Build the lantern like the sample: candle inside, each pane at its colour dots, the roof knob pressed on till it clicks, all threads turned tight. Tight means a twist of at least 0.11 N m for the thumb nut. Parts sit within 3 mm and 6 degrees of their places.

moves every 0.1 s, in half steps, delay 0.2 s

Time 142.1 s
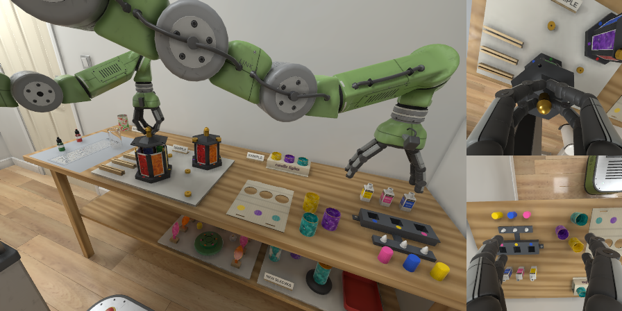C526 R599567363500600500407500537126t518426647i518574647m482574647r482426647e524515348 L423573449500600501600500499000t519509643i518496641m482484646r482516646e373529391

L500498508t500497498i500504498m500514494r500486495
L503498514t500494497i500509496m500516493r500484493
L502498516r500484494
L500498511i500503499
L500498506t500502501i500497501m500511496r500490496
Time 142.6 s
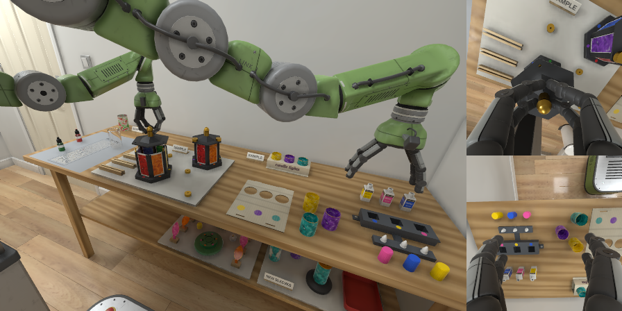C526 R599567363500600500407500537126t518426647i518574647m482574647r482426647e524515348 L423573451500600501600500499000t519509643i518496642m482484646r482516646e374529393

Lt500506503i500491504m500504499r500497499
hold
L497496497t500499500i500501500m500510497r500489497
Lt500493497i500510496m500516494r500483494
hold
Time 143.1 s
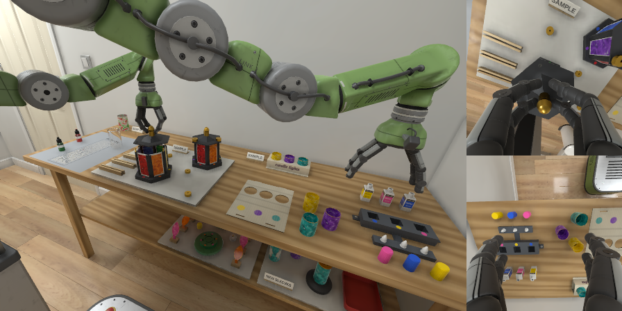C526 R599567363500600500407500537126t518426647i518574647m482574647r482426647e524515348 L424573452500600501600500499010t519515646i518489645m482484646r482517646e375528394

L497502500i500505497
L497510500
L497518500500502500500t500505502i500493503m500506498r500495498
L497518500t500507503i500491504m500504499r500497499
L496514499t500504501i500495502m500507497r500493497
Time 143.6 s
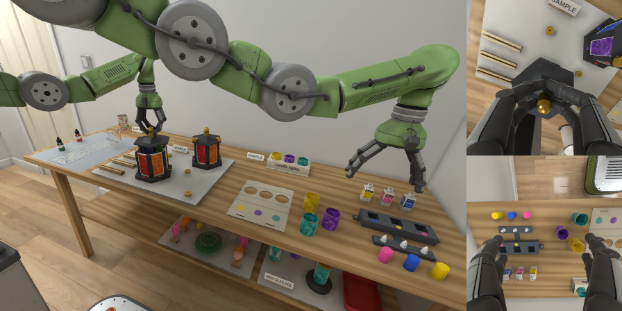C526 R599567363500600500407500537126t518426647i518574647m482574647r482426647e524515348 L424575452500600501600500499000t519509643i518496642m482484646r482516646e375529394

L497514497t500496498i500505497m500514494r500486494
L497514497t500493496i500510495m500516493r500483493
L499516499t500494498
L497518500t500498499i500504498r500486495
L497516500t500502501i500497501m500513496r500492498
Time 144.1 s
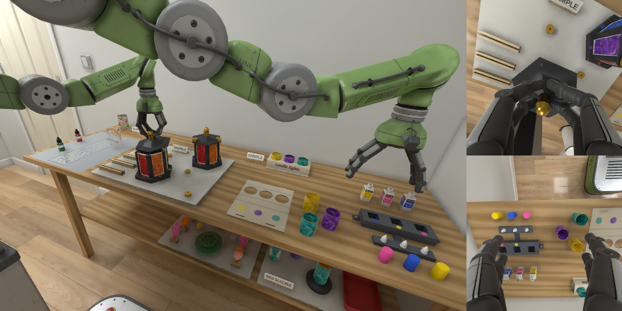C526 R599567363500600500407500537126t518426647i518574647m482574647r482426647e524515348 L424579452500600501600500498000t519510643i518495642m482483646r482515645e375531394

Lt500507503i500491504m500506499r500500501
hold
L497508500t500499500i500500501m500513496r500492498
L496502499t500492497i500510496m500519493r500486495
L496488499t500493497
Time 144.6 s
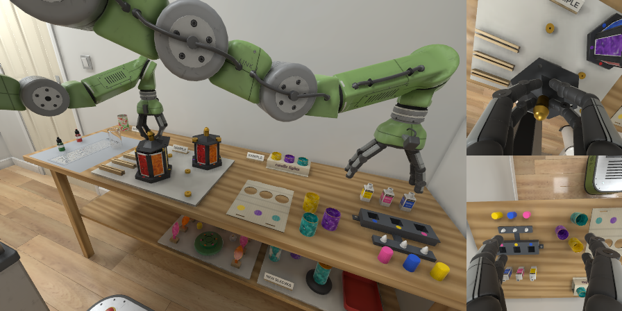C526 R599567363500600500407500537126t518426647i518574647m482574647r482426647e524515349 L424580452500600500600500498011t519515646i518489645m482481647r482515645e375532394

L497472497i500506497
L497464494
L494466489t500505502i500493503m500506498r500496499
L493478482500498500500t500507502i500491503m500504498r500497499
L491488478t500503501i500495501m500508497r500494498
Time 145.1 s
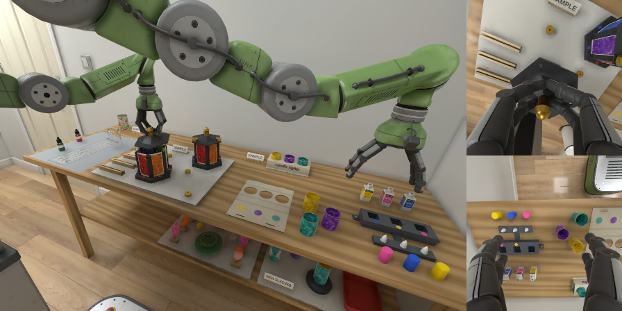C526 R600567363500600500407500537126t518426647i518574647m482574647r482426647e524515348 L424576452500600501600500498000t519509643i518496642m482484646r482516645e375530394

L493494485t500496498i500505497m500514494r500487495
L496498496t500493498i500510496m500517494r500484494
Lt500495498i500508497m500516494
Li500504499
Lt500502500i500497501m500510496r500489496
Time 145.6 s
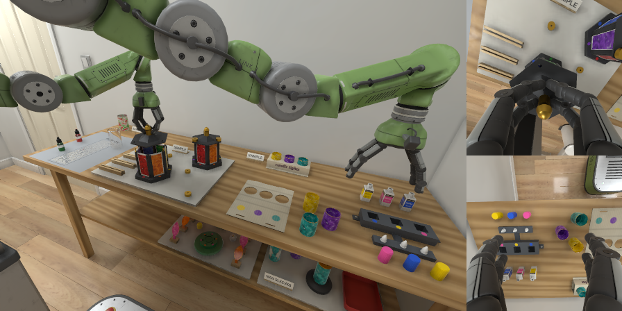C526 R599567362500600500407500537126t518426647i518574647m482574647r482426647e524515348 L423573448500600501600500499000t519509643i518496641m482485646r482517646e373529391

Lt500506502i500491503m500503499r500496499
L496498496i500491503
Lt500500501i500500501m500510496r500489496
Lt500493498i500509497m500516494r500483494
Li500510496
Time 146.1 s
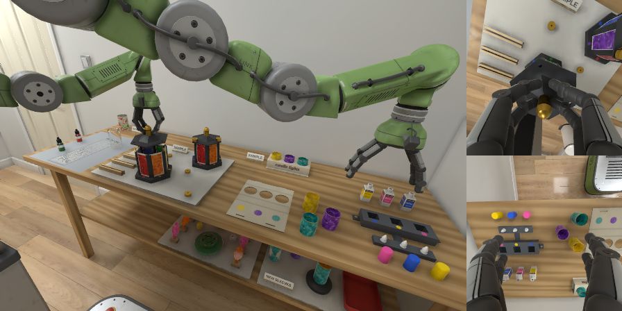C526 R599567363500600500407500537126t518426647i518574647m482574647r482426647e524515348 L422573448500600501600500499010t519514645i518489644m482484646r482517646e373529391

Li500506497m500516494
Lt500499499i500502499m500515494r500486494
L497506500497500500500t500506502i500492503m500505499r500496499
L496516501494500500500t500507502i500491503m500504499r500497499
L497522503493500499500t500503501i500496501m500507497r500493497
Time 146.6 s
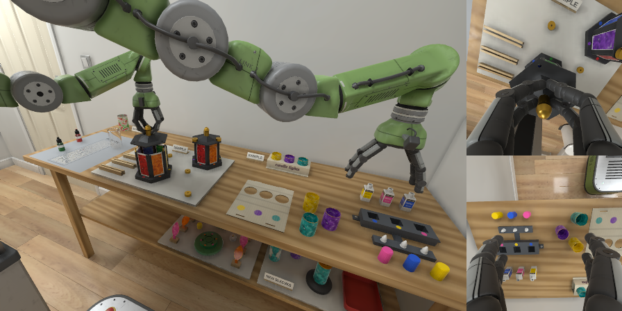C526 R599567363500600500407500537126t518426647i518574647m482574647r482426647e524515348 L423573448500600501600500499000t519509643i518496642m482484646r482516646e373529391

L497520503t500496498i500506497m500514494r500486494
L497518500497500500500t500493497i500510496m500516493r500484493
L499514499m500516494
L499512499i500503499
L497514497t500502501i500497501m500511496r500489496
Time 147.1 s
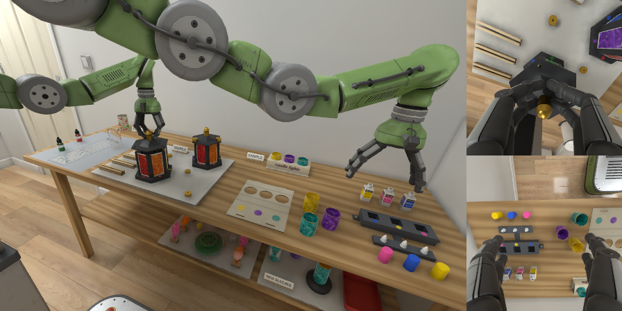C526 R599567363500600500407500537126t518426647i518574647m482574647r482426647e524515348 L422579449500600496600500499000t519510643i518496641m482484646r482516646e374531393

L497514497t500506503i500491504m500504499r500497499
L497514500
L497510500t500499500i500500501m500510496r500490496
Lt500493497i500509496m500516494r500483494
Lm500516494
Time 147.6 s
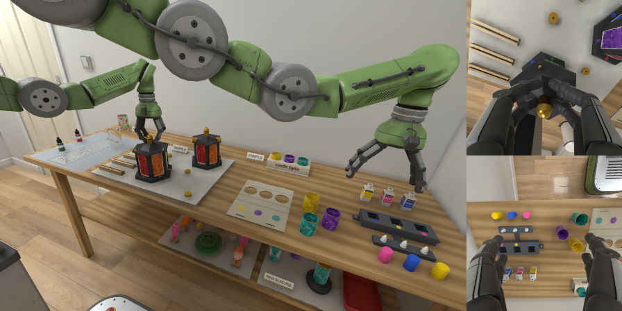C526 R599567363500600500407500537126t518426647i518574647m482574647r482426647e524515348 L423583449500600496600500499010t519515645i518489645m482484646r482517646e374533393

L497500497r500484494
hold
Lt500501500i500500499m500513495r500487495
Lt500507502i500492502m500504498r500495498
Lt500513503i500483504m500494500r500504500
Lt500513503i500482505m500492501r500507501
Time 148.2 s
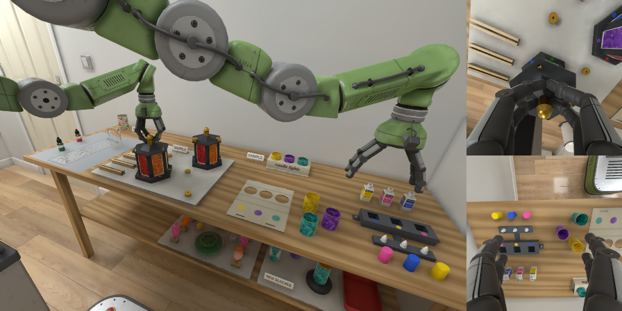C526 R599567363500600500407500537126t518426647i518574647m482574647r482426647e524515348 L423583449500600496600500499000t519510643i518495642m482484646r482517646e374533393

Lm500491501r500507501
Lm500495500
Li500498500m500498500r500502500
hold
hold
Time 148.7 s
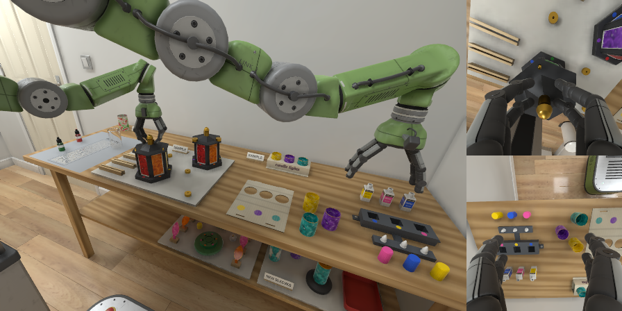C526 R599567363500600500407500537126t518426647i518574647m482574647r482426647e524515348 L423583449500600496600500499032t519524647i518476647m482475646r482524647e374533393

L497478500m500501500
L497454500499498499500
L500442503500490500500
L503440511500480500500t500501500i500498500m500499500r500501500
L513436529500460500500
L519436549503440500500i500499500
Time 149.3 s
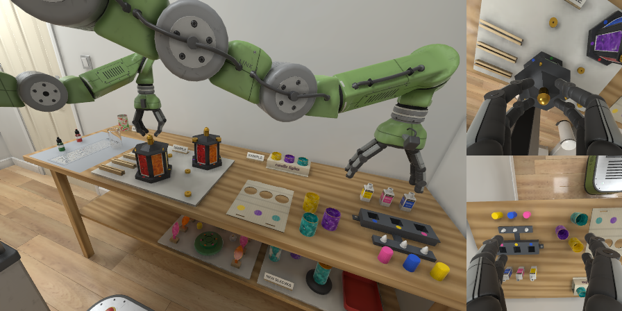C526 R599567363500600500407500537126t518426647i518574647m482574647r482426647e524515348 L423574450500600496600500504032t519524647i518476647m482476646r482524647e374529394

L520458572503430500500
L520490586500424500500e535486567
L513530590501418501500
L506564586503414500500
L498590574503412500500
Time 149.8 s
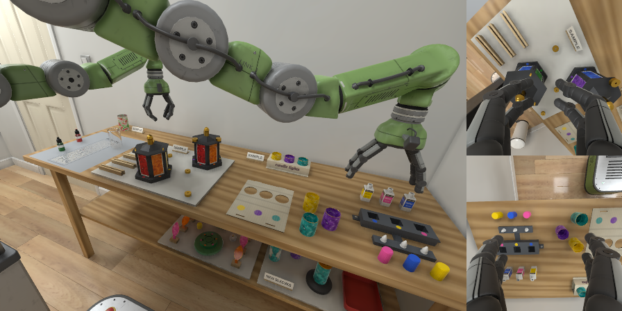C526 R600567363500600500407500537126t518426647i518574647m482574647r482426647e524515348 L429565468502600497579501561035t519525647i518475647m482475646r482525647e382522407

L493604560504410501500
L487612540504410501500
L481614523504414501500
L479604505503424500500
L479588493503434500500
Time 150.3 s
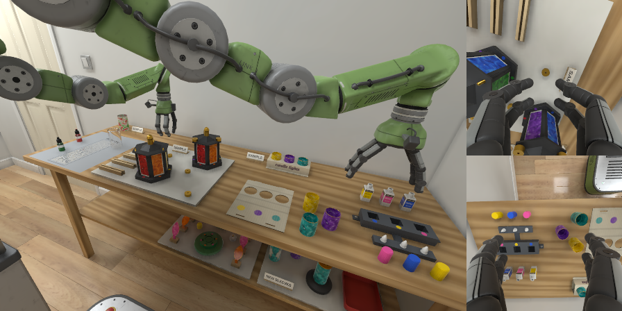C526 R600567363500600500407500537126t518426647i518574647m482574647r482426647e524515348 L428591485500600499507501600035t519525647i518475647m482475646r482525647e386533420

L480562486503452500500
L486538486501470499500
L491518492501486499500
hold
hold
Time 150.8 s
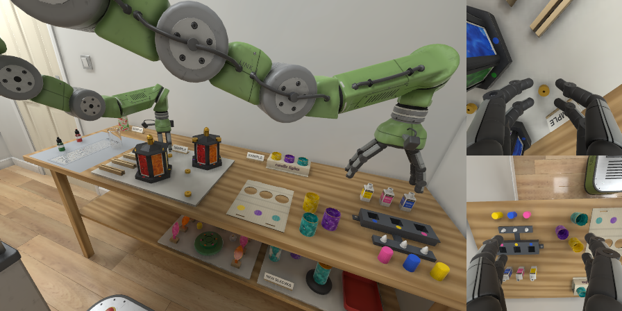C526 R599567363500600500407500537126t518426647i518574647m482574647r482426647e524515348 L424609483500600500461500592035t519525647i518475647m482475646r482525647e383542417

hold
L497512497
L497526497
L497532497
L497532497t500497500i500503500m500502500r500497500
L499526499t500495500i500505500m500508500r500494500
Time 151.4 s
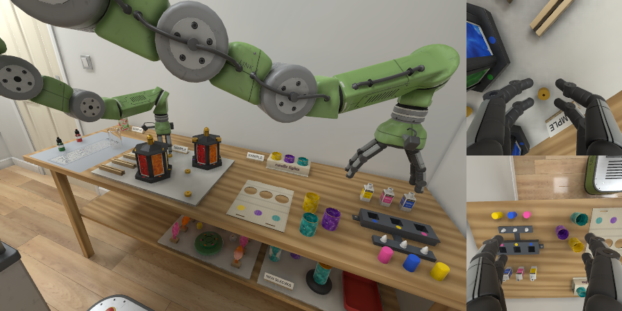C526 R599567363500600500407500537126t518426647i518574647m482574647r482426647e524515348 L424612483500600500461500592035t519525647i518475647m482475646r482525647e383543417

L499516499t500495500i500505500m500504500
L499506499t500495500i500505500m500505500r500494500
Lt500495500i500505500m500505500r500495500
L496500499t500499500i500501500m500501500r500498500
Lt500497498i500505498m500506498r500493497
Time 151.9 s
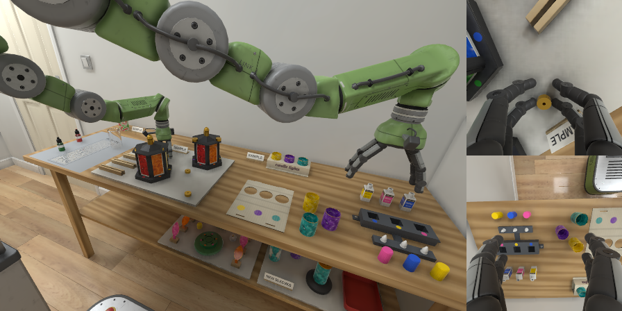C526 R600567363500600500407500537126t518426647i518574647m482574647r482426647e524515348 L424618483500600500461500592023t519519647i518480647m482480646r482520647e384544417

L497498497t500494497i500510496m500511496r500488495
L497482497500504500500t500492497i500513495m500515494r500485494
L497460497500512500500
L497436494500526500500i500504498m500514495
L494418489500540500500i500501500
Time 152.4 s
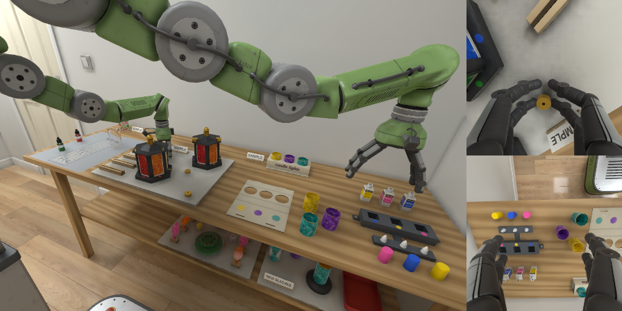C526 R600567363500600500407500537126t518426647i518574647m482574647r482426647e524515348 L424617483500600500462500593005t519511644i518491643m482482646r482518646e383544417

L490402476500552500500
L487396465499558501500
L482408455499552501500
L481424448499540501500
L478438437499522501500
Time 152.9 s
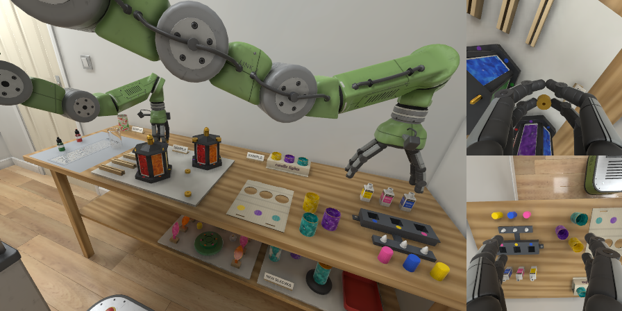C526 R599567363500600500407500537126t518426647i518574647m482574647r482426647e524515348 L422594478501600501501499600000t519509643i518494642m482482646r482518646e381542412

L476450430
L478468440
L484482456
L491494478
hold
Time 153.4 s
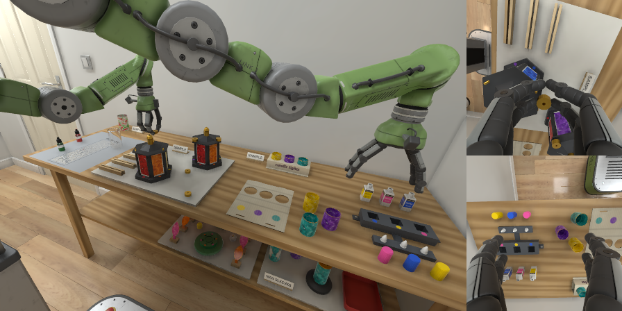C526 R599567363500600500407500537126t518426647i518574647m482574647r482426647e524515348 L417579462501600502519498598000t519509643i518494642m482482646r482518646e375540400

hold
hold
hold
hold
L497514497
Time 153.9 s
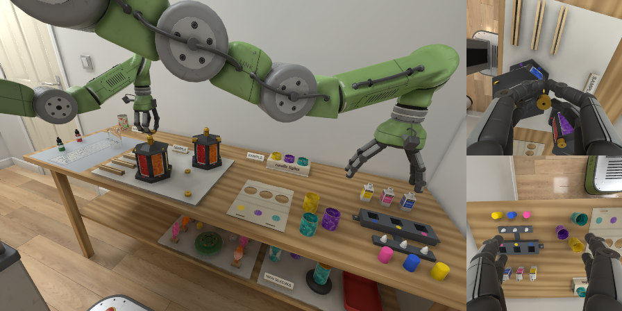C526 R600567363500600500407500537126t518426647i518574647m482574647r482426647e524515348 L416578460500600501519499598000t519509643i518494642m482482646r482518646e374539399

L500528497
L499528499
L499522499
L497520500e499504499
L497516500500508500500
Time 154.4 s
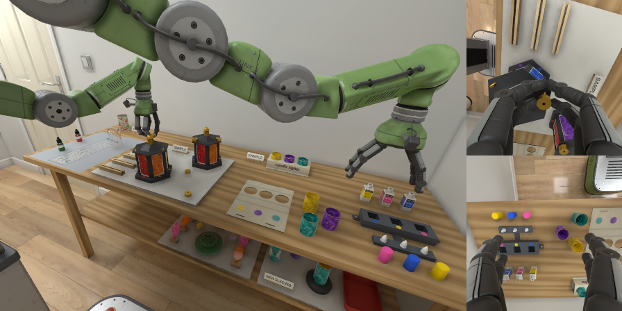C526 R599567362500600500407500537126t518426647i518574647m482574647r482426647e524515348 L416582459500600500519500598000t519509643i518494642m482482646r482518646e374542398

L500508506500550500500
L503502511501594499500
L506500511501614499500
L510500510500618500500
L511498508500618500500
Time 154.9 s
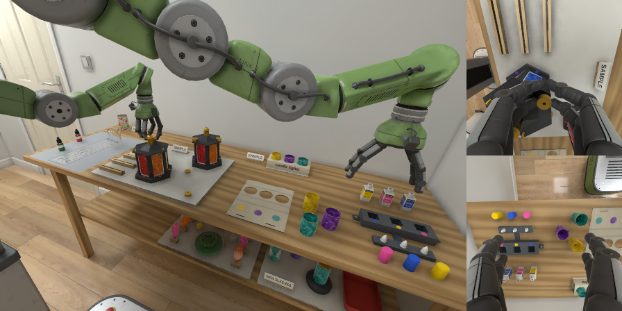C526 R599567363500600500407500537126t518426647i518574647m482574647r482426647e524515348 L417587461500600500544500590000t519509643i518494642m482482646r482518646e374541399

L510498504500608500500
L506498500501568499500
L500498500501524499500
hold
hold
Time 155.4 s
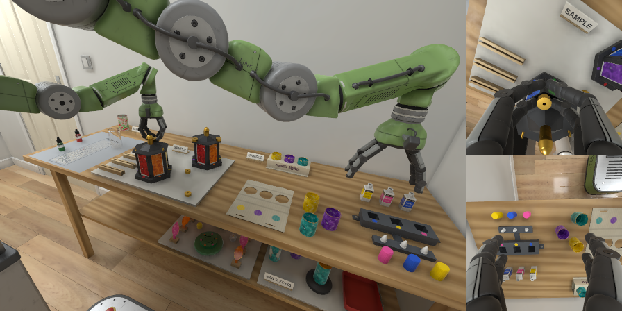C526 R600567363500600500407500537126t518426647i518574647m482574647r482426647e524515348 L420587463500600500600500505000t519509643i518494642m482483646r482518646e376537400

hold
hold
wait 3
L497498500500506500500t500501500i500499500m500511496r500487496
L499498499500512500500t500505502i500493502m500506498r500494498
L500500500500514500500t500510503i500487504m500499500r500501500
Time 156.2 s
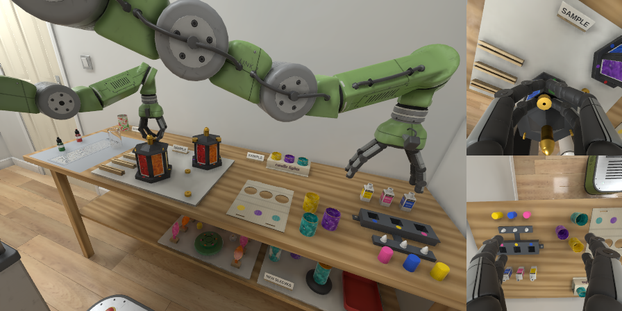C526 R600567363500600500407500537126t518426647i518574647m482574647r482426647e524515348 L420587463500600500600500504000t519509643i518494642m482483646r482518646e376537400

L500500497500514500500t500510503i500487504m500497501r500503500
L507496484m500497501
L512494479500500500500m500497500r500502500
L511494508500496500500m500499500r500501500
L501496542500496500500i500499500
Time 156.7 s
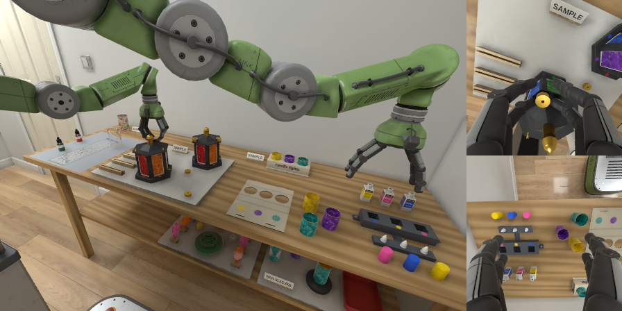C526 R599567363500600500407500537126t518426647i518574647m482574647r482426647e524515348 L422586462500600500600500493024t519520647i518480646m482479647r482521646e376536400

L481498540501496499500
L465500513500496497500m500505499
L470500474500496500500
L488498446500496500500m500501500
L513500455500496500500r500496500
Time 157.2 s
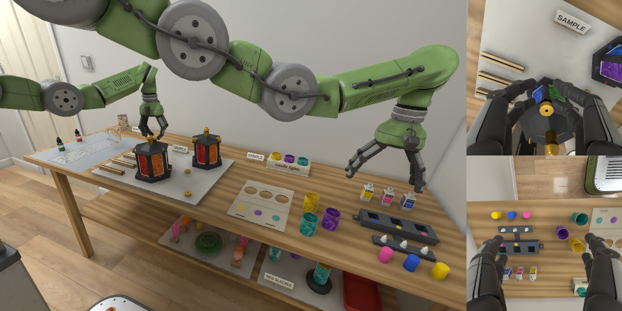C526 R600567363500600500407500537126t518426647i518574647m482574647r482426647e524515348 L419586467501600500600499497025t519521647i518479646m482478647r482522646e377535403

L529500484500496500500r500493499
L523500525500496500500r500497500
L504500554500496500500
L479500541500496500500
L463500509m500505499
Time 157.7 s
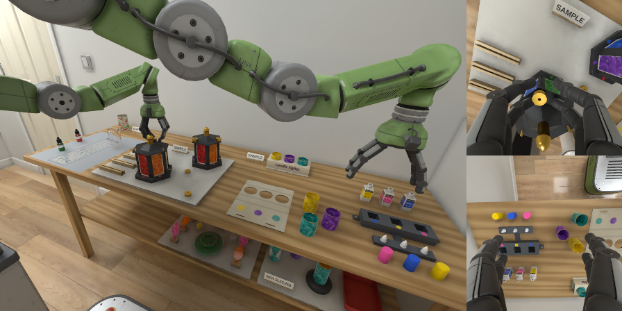C526 R599567362500600500407500538126t518426647i518574647m482574647r482426647e524515348 L422586463500600500600500501026t519521647i518479646m482475648r482521647e377536401

L471498469500496500500
L491496444
L516500454500496500500r500497499
L531500488500496500500r500494498
L522500529
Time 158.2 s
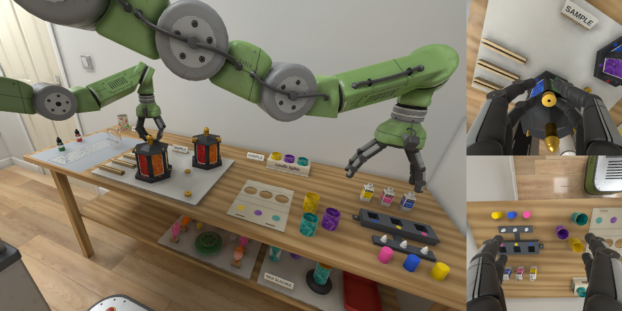C526 R599567363500600500407500537126t518426647i518574647m482574647r482426647e524515348 L419586461500600500600500505026t519521647i518479646m482479647r482524648e374537399

L500500555500496500500r500499500
L475498540m500502499
L463498506500496497500m500505498
L474498466501496499500m500502499
L495496445500496500500
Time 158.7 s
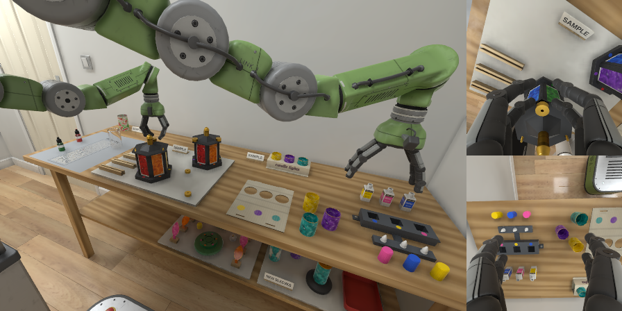C526 R600567363500600500407500537126t518426647i518574647m482574647r482426647e524515348 L420586467500600500600500508026t519521647i518479646m482478647r482521647e377536404

L518500456499496501500m500500501r500497499
L531500491500496500500r500494498
L520500531500496500500r500498499
L498502554
L472500540500496500500m500502499
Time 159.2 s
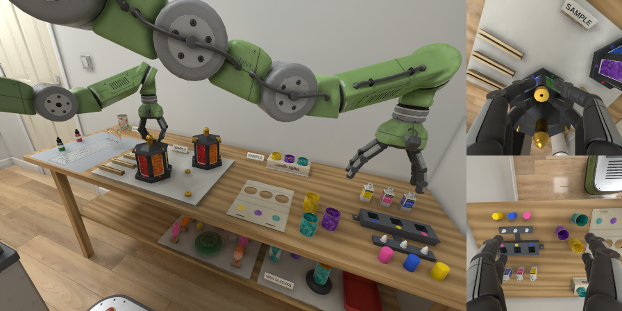C526 R599567362500600500407500538126t518426647i518574647m482574647r482426647e524515348 L422586461500600501599500512026t519521647i518479646m482479647r482521647e376537399

L462498505m500505498
L475498465501496499500m500502499
L496496443501496499500
L521500459500496500500
L532500492r500494499
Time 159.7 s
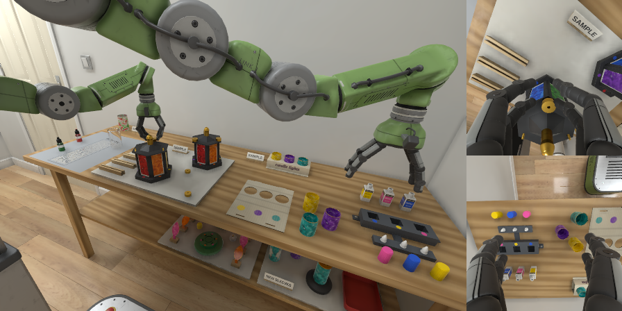C526 R599567363500600500407500537126t518426647i518574647m482574647r482426647e524515348 L417586465500600500599500516026t519521647i518479646m482479646r482524647e375537400

L518500534500496500500
L492500554499496499500r500499500
L471500539500496500500
L462500502500496500500m500505499
L477498464501496499500
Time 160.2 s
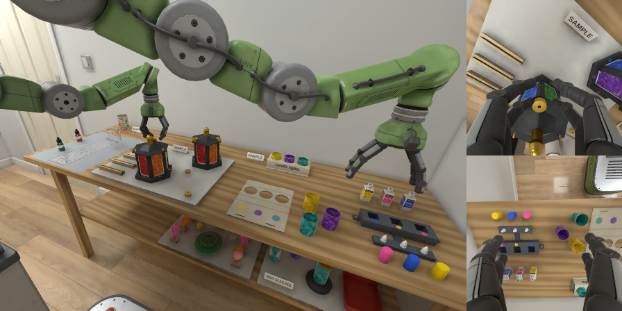C526 R600567363500600500407500537126t518426647i518574647m482574647r482426647e524515348 L421586467500600500598500520026t519521647i518479646m482476647r482520646e377537403

L499496446
L509498467500498500500
L509500506r500493498
L506502520
L502500516r500497499
